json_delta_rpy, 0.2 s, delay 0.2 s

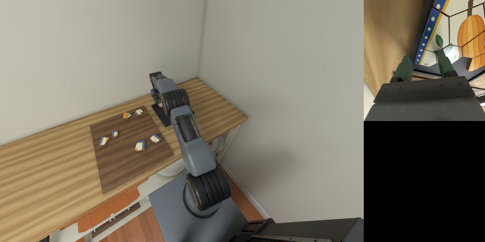R 673 -90 38, 0 -1 -100, -86 -51 0, 57. Base. Camera 7 127 646, 56 -33 -76, -51 -86 0

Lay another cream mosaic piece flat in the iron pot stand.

{"arm": {"position": {"x": 0.8, "y": 13.9, "z": 9.5}, "rotation": {"roll": 0.0, "pitch": 0.0, "yaw": 2.5}, "grip": 0.65}}
